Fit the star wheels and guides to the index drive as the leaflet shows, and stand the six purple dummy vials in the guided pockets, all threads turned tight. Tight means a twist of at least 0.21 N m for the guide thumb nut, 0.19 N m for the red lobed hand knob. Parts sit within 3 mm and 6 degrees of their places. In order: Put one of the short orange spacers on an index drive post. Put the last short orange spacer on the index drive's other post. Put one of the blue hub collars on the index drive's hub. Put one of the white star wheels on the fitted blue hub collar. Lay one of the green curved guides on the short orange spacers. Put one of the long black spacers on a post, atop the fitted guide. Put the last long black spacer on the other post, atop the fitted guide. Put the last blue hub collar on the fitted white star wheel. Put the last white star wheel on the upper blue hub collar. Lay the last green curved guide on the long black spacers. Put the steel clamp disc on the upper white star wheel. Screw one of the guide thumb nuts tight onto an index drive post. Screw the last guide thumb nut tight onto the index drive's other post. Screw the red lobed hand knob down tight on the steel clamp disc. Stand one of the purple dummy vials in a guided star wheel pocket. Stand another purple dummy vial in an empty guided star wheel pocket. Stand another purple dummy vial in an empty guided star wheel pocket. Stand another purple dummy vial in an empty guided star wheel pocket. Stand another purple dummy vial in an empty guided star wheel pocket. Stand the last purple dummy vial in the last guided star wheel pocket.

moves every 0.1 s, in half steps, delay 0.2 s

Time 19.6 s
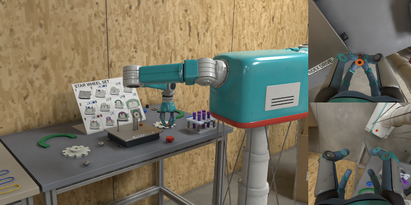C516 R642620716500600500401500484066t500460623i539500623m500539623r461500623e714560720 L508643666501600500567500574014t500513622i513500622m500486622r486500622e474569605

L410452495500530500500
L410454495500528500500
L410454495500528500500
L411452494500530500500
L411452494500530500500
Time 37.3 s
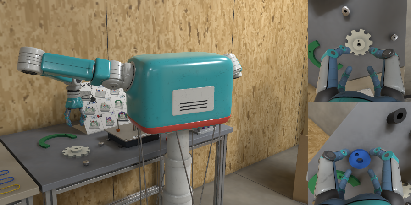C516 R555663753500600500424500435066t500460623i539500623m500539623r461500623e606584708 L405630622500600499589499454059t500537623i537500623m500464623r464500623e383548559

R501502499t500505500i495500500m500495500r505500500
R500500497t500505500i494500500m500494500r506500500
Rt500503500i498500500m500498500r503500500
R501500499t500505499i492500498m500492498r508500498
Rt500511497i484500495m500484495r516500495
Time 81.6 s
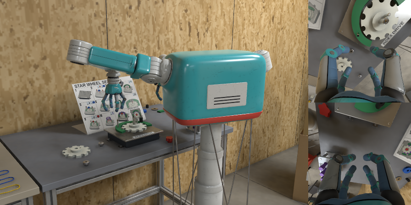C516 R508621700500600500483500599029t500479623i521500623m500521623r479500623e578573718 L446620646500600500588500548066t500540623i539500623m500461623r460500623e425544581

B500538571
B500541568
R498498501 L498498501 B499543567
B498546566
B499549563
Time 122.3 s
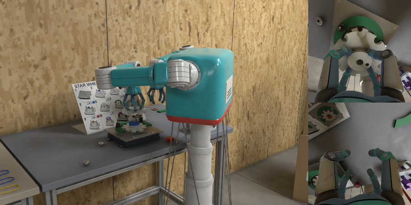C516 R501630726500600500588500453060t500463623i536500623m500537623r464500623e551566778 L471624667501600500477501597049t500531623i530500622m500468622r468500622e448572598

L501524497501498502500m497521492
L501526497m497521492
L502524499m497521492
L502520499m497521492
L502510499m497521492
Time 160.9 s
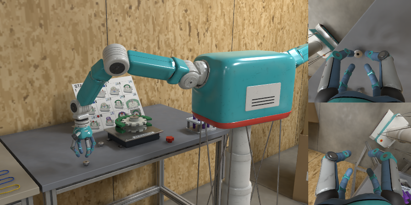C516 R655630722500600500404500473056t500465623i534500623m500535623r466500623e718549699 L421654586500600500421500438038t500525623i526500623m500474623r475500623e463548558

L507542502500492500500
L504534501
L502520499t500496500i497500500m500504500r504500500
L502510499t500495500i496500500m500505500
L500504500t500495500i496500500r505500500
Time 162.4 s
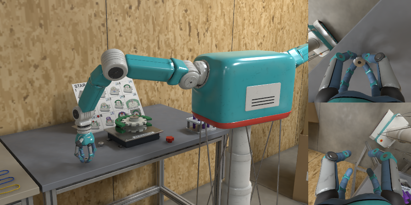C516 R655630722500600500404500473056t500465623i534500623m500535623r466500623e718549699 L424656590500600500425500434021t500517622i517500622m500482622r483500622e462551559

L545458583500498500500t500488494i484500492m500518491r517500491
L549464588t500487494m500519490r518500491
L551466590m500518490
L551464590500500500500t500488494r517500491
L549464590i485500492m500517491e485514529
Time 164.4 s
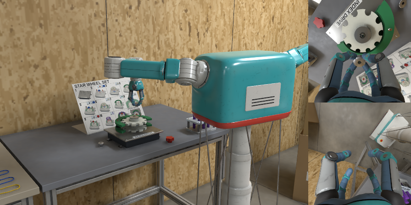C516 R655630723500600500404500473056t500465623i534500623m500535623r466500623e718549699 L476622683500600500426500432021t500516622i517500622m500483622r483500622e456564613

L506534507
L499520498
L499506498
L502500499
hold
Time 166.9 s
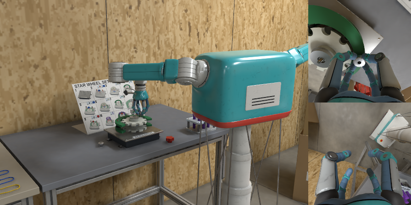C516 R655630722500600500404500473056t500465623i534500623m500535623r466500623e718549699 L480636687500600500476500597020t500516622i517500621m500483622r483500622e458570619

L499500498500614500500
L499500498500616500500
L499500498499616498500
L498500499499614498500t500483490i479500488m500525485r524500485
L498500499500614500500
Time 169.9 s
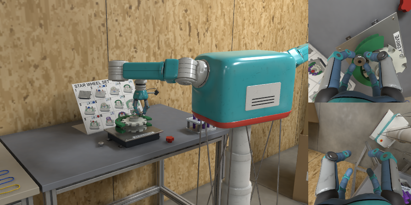C516 R655630722500600500404500473056t500465623i534500623m500535623r466500623e718549699 L479636686500600500595500470034t500523623i523500622m500476623r477500623e458568619

L502498499501382502500m500499500e501498504
L501498498500382500500
L499496498500382500500r499500500
L499496498498382501500
L500496500499382502500
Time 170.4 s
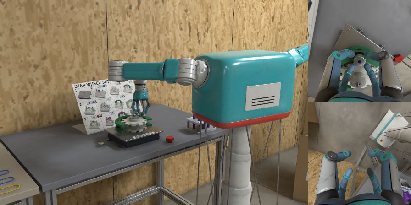C516 R655630722500600500404500473056t500465623i534500623m500535623r466500623e718549699 L479636686500600500570500572036t500525623i524500623m500475623r475500623e458569618

L502498499501384502500
L502498499501384502500
L499498498500382500500e501500502
L499498498500382500500
L499498498501382502500
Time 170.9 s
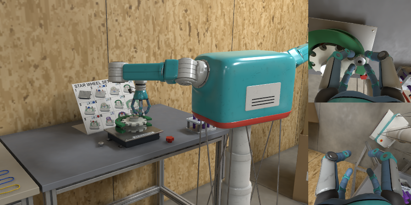C516 R655630722500600500404500473056t500465623i534500623m500535623r466500623e718549699 L479636686500600500468500595036t500525623i524500623m500475623r475500623e458569619

L501498498499382502500
L502498499500382500500
L500498500500382500500
L499496498500382500500e501500504
L502496499499382502500
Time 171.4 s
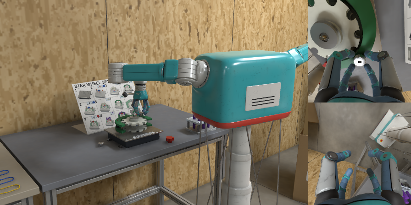C516 R655630722500600500404500473056t500465623i534500623m500535623r466500623e718549699 L479636686500600500403500524036t500525623i524500623m500475623r475500623e458571618

L502496499499382502500t500495500i496500500m500504500r504500500
L500498500500382500500m500505500r505500500
L499498498500390500500t500494500i495500500m500505500r505500500
L499498498500428500500t500498499i499500499m500502499r502500499
L502498499500476500500t500493497i490500496m500510496r510500496
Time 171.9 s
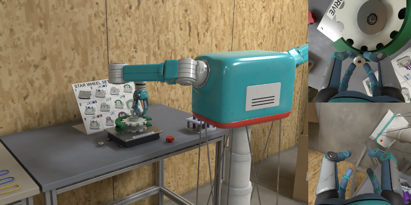C516 R655630722500600500404500473056t500465623i534500623m500535623r466500623e718549699 L479636686500600500438500421026t500519623i521500623m500479623r479500623e458571618

L502498499500540500500t500487494i482500492m500518492r518500492
L499498498500592500500t500484492i478500489m500522488r522500489
L499496498502614499500t500484491i478500487m500523487r522500487e501492502
L499496498502618499500t500486492i480500489m500521489r520500489
L501496498500620500500t500488494i482500491m500518491r517500491
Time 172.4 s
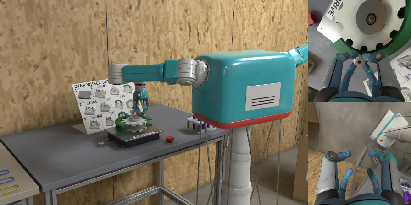C516 R655630723500600500404500473056t500465623i534500623m500535623r466500623e718549699 L479636687500600500404500471021t500516622i517500622m500482622r483500622e458571618

L501496498500620500500i484500492r516500492
L499496498499620498500t500489495m500516492
L499496498499620498500i485500493r515500493
L501496498502618499500t500490495i486500493m500515493r514500493
L499496498502618499500m500514493
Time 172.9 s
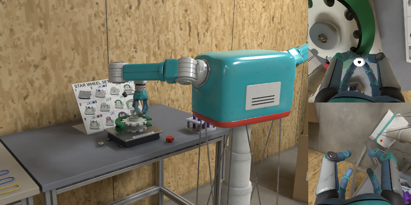C516 R655630723500600500404500473056t500465623i534500623m500535623r466500623e718548700 L480636687500600500432500574021t500517622i517500622m500482622r483500622e458570619

L499496498500620500500t500491496i487500494m500513494r513500494
L499496498500620500500i488500494
L499496498499620498500i488500495m500512495r512500494
L499496496501618498500t500492496i489500495
L499496498502618499500m500511495
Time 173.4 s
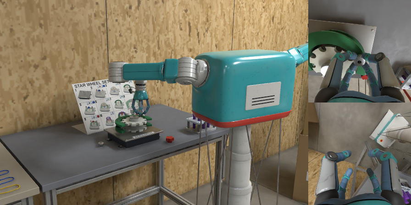C516 R655630723500600500404500473056t500465623i534500623m500535623r466500623e718548700 L480636687500600500526500597022t500517623i518500622m500482622r482500622e458570619

L499498498500620500500i490500495r511500495e501492502
L499496498500620500500m500510495
L499496498499618498500i490501496r510501495
L499498498499618498500i490501496
L499498498502620499500i489501495
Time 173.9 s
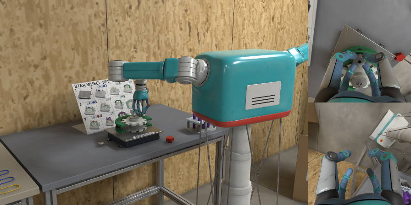C516 R655630723500600500404500473056t500465623i534500623m500535623r466500623e718548700 L480636687500600500598500519022t500517623i518500622m500482622r482500622e458568619

L499496498502620499500i489501495m500511495r511501494
L499496498500620500500
L499496498499620498500i488501495r512501495
L499496498499620498500t500493497i491501496m500509496r509501496
L499496498500618500500t500498499i497500499m500503499r503500499
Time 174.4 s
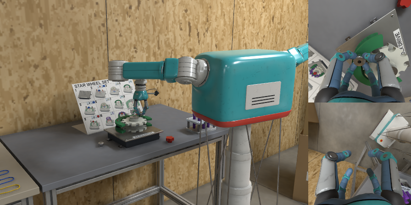C516 R655630723500600500404500473056t500465623i534500623m500535623r466500623e718548700 L479636686500600500551500414022t500517623i518500622m500482622r483500622e458568619

L501498498500610500500t500501500i501500500m500499500r499500500
L502498499500570500500t500502500i502500500m500498500r498500500
L502498499500526500500t500504500i503500500m500497500r497500500
Lt500505500i504500500m500496500r496500500
hold
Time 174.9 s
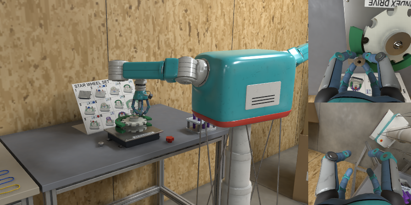C516 R655630722500600500404500473056t500465623i534500623m500535623r466500623e718548700 L479636686500600500489500401028t500520623i521500622m500479623r480500622e458568619

Lt500503500i503500500r497500500
L499496498500482500500t500502500m500498500r497500500
L499496498500436500500
L499498498500398500500i501500501r498500501
L502498499500384500500
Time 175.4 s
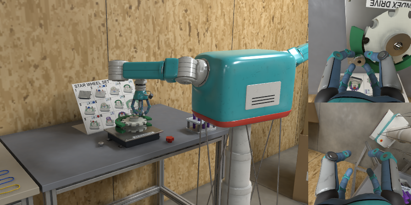C516 R655630722500600500404500473056t500465623i534500623m500535623r466500623e718548700 L479636686500600500510500401035t500524623i524500622m500476623r476500622e458568619

L502498499501382502500
L499498498499382502500
L499498498500382500500
L500496500500382500500
L500496500501382502500
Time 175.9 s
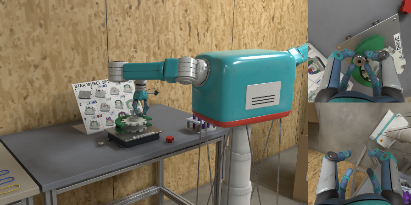C516 R655630722500600500404500473056t500465623i534500623m500535623r466500623e718548700 L479636686500600500597500474036t500525623i525500623m500475623r475500623e458570618

L502498499501382502500e500498500
L501498498500382500500
L499496498500382500500
L499498498499380502500
L502498499499380502500
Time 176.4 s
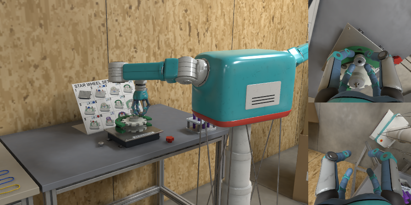C516 R655630722500600500404500473056t500465623i534500623m500535623r466500623e718548700 L479636686500600500574500567036t500525623i525500623m500475623r475500623e458570618

L502498499500382500500
L499498498500382500500
L499496498501382502500
L499496498499382502500
L502498499498382501500e501500502
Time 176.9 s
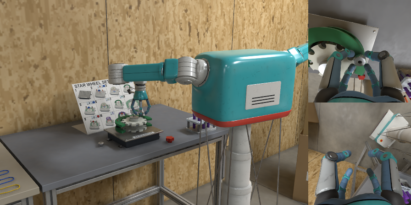C516 R655630722500600500404500473056t500465623i534500623m500535623r466500623e718548700 L479636686500600500462500593036t500525623i525500623m500475623r475500623e458572618

L502498499500382500500
L499496498501382502500
L499498498501382502500
L500498500501382502500
L502498499498382501500
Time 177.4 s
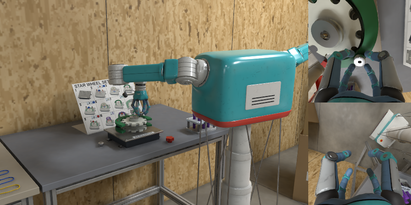C516 R655630722500600500404500473056t500465623i534500623m500535623r466500623e718548700 L479636686500600500402500519036t500525623i525500623m500475623r475500623e458572618

L501498498498382501500t500496501i494500500m500504501r505500500
L499496498500382500500
L500496500500398500500t500495500i494500500m500505500r505500500
L502498499500440500500t500497499i495500499m500504499r504500499
L502498499500496500500t500490496i486500494m500514494r513500494
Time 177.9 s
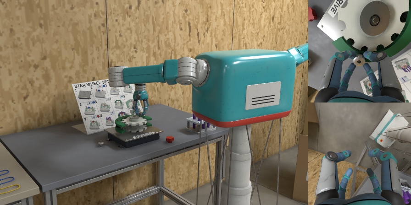C516 R655630722500600500404500473056t500465623i534500623m500535623r466500623e718548700 L479636686500600500436500423029t500521624i520500624m500479624r479500623e458574618

L500498500500558500500t500488494i482500490m500518491r517500491e498488501
L500496500500600500500t500492497i487500494m500512495r512500495
L499496498502616499500t500493497m500511495
L499496498502620499500
L499496498500620500500t500494497i489500494m500510495
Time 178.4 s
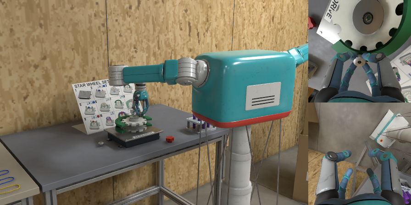C516 R655630723500600500404500473056t500465623i534500623m500535623r466500623e718548699 L479636687500600500402500478022t500517622i517500623m500482622r482500622e458573618

L499496498500620500500
L499496498499620498500i490500495m500509496r510500496
L499496498501618498500
L501496498502618499500t500493496i488500494m500512494r512500494
L501496498502620499500t500494497i489500495m500511495r511500495
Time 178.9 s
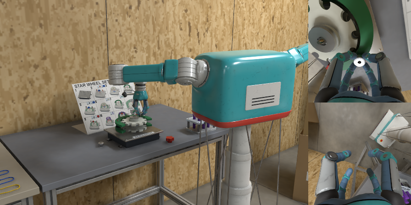C516 R655630723500600500404500473056t500465623i534500623m500535623r466500623e718548699 L479636687500600500437500578022t500517622i517500622m500482622r482500623e458572618

L501496498500620500500t500492496i487500494m500512494r513500494
L501496498500618500500
L501496498500620500500t500490495i484500492m500515493r516500492
L499496498499620498500t500488495i482500491m500517492r518500491
L499496498499618498500t500490495i484500492m500515493r516500492e501490502
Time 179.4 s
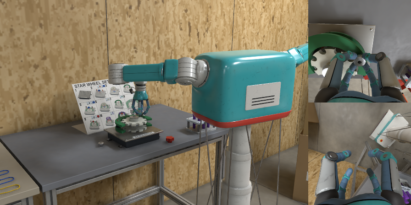C516 R655630723500600500404500473056t500465623i534500623m500535623r466500623e718548699 L480636687500600500533500594022t500518622i517500622m500482622r482500622e458571618

L499496498501618498500t500489495i483500491m500516492r517500491
L499496496502620499500t500488494i482500490m500517491r518500490
L499496496502620499500t500489494i483500491r517500491
L499496498500620500500t500489495i484500492m500515493r516500492
L499496498500618500500
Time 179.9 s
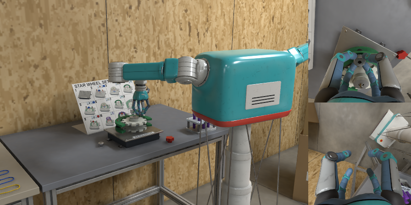C516 R655630723500600500404500473056t500465623i534500623m500535623r466500623e718548700 L480636687500600500599500512021t500517622i517500622m500482622r482500622e458570618

L499496498500618500500
L499496498500620500500
L499496498499620498500t500491495i485500493m500514493r514500493
L499496498499620498500t500494497i491500496m500509496r509500496
L499496498500620500500t500499499i498500499m500502499r502500499
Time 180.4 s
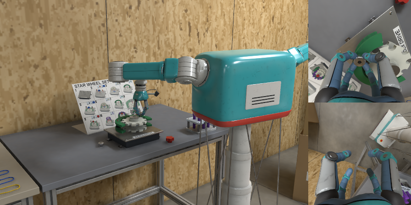C516 R655630723500600500404500473056t500465623i534500623m500535623r466500623e718548700 L480636686500600500555500416022t500517622i517500622m500482622r482500622e458569619

L499496498500600500500t500501500i501500500m500499500r499500500
L499496498500554500500t500502500i502500500m500498500r498500500
Lt500504500i503500500m500497500r496500500
L501498498500502500500t500504500i503500500m500496500r496500500
Lm500497500
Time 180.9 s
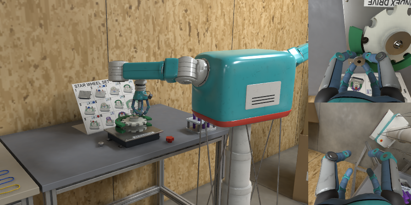C516 R655630723500600500404500473056t500465623i534500623m500535623r466500623e718548700 L479636686500600500489500401027t500520622i520500623m500480623r480500622e458569619

Lt500502500i503500500m500497500r497500500
L502498499500474500500t500502501i503500500r498500501
L502498499500426500500r498500501
L500496500500394500500t500502501e501498502
L499496498501384502500t500501500m500499500r499500500
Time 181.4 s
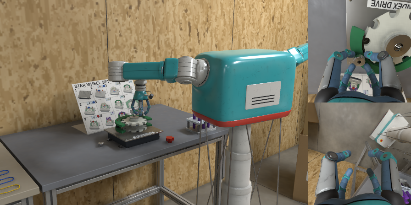C516 R655630722500600500404500473056t500465623i534500623m500535623r466500623e718548700 L480636686500600500514500401035t500524623i524500623m500476623r476500623e458569619

L499496498501382502500
L501498498500382500500
L500498500500382500500
L500498500501382502500
L502498499501382502500
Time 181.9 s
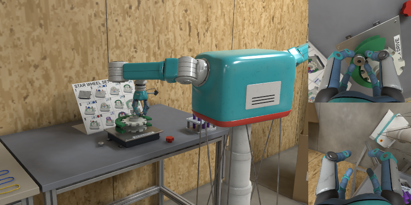C516 R655630722500600500404500473056t500465623i534500623m500535623r466500623e718548700 L479636686500600500598500478037t500525623i525500623m500475623r475500623e458569618

L502498499500382500500e501500502
L501498498500382500500
L499496498500380500500
L499496498500380500500
L499498498498382501500
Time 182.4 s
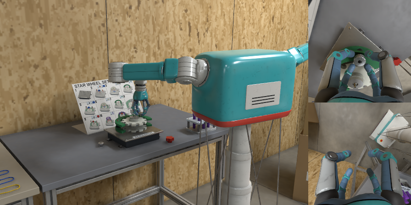C516 R655630722500600500404500473056t500465623i534500623m500535623r466500623e718548700 L479636686500600500571500570037t500525623i525500623m500475623r475500623e458570618

L502498499499382502500
L502496499499382502500
L502496499501382502500
L499498498501382502500
L499498498500382500500e500500500
